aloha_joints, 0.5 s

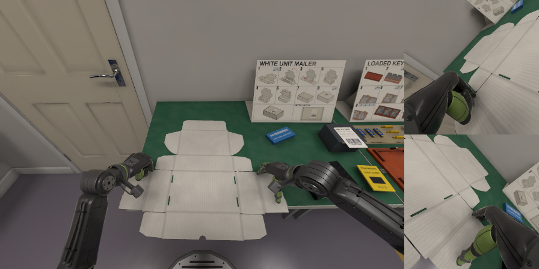R joints 8 59 -28 129 38 -70 33, 370 -244 22, -10 -2 -100, 96 27 -10, 96, tips 15 -12 123, 21 106 124, 3 108 125, -13 107 122, -28 104 102. L joints -5 14 3 121 31 -68 -17, 435 207 13, 22 -9 -97, -89 38 -24, 0, tips 21 -44 80, 16 -54 126, 6 -44 74, -10 -40 66, -22 -38 59. Torso joints 446. Base. Head 0 47. Camera 100 -1 585, 68 0 -73, 0 -100 0
[-0.084, 0.247, 0.053, 2.118, 0.535, -1.180, -0.303, 0.00, 0.021, -0.044, 0.080, 0.016, -0.054, 0.126, 0.006, -0.044, 0.074, -0.010, -0.040, 0.066, -0.022, -0.038, 0.059, 0.137, 1.022, -0.484, 2.251, 0.671, -1.214, 0.577, 1.00, 0.015, -0.012, 0.123, 0.021, 0.106, 0.124, 0.003, 0.108, 0.125, -0.013, 0.107, 0.122, -0.028, 0.104, 0.102, 0.446, 0.000, 0.000, 0.000, -0.001, 0.819]

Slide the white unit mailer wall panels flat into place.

[-0.154, 0.228, 0.057, 2.183, 0.495, -1.183, -0.272, 0.00, 0.022, -0.044, 0.081, 0.018, -0.044, 0.123, 0.006, -0.043, 0.075, -0.010, -0.040, 0.066, -0.022, -0.038, 0.060, 0.114, 1.053, -0.478, 2.259, 0.704, -1.190, 0.554, 1.00, 0.015, -0.012, 0.123, 0.021, 0.106, 0.124, 0.005, 0.102, 0.127, -0.013, 0.107, 0.122, -0.028, 0.104, 0.102, 0.445, 0.000, 0.000, 0.000, -0.001, 0.819]
